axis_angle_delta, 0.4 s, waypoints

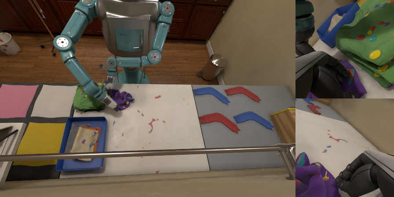R 591 -80 46, -16 25 -96, 76 65 5, 0, tips 12 45 122, 24 49 125, 3 52 126. L 456 -134 27, 1 0 -100, -99 11 -1, 36, tips 15 -21 124, 22 -72 125, 4 -72 125. Base. Camera 957 47 905, -45 9 -89, 3 100 9

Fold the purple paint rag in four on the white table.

right thumb: 0.1 0.0 0.0; index: -0.1 0.0 0.0; middle: 0.0 -0.1 0.0
left position: -0.1 0.0 -1.2; rotation: -0.50 -0.75 -0.42 1.0; gripper: 3.7; thumb: 0.0 0.0 0.0; index: 0.0 0.0 0.0; middle: 0.0 0.0 0.0
base: 0.0 0.0 0.0
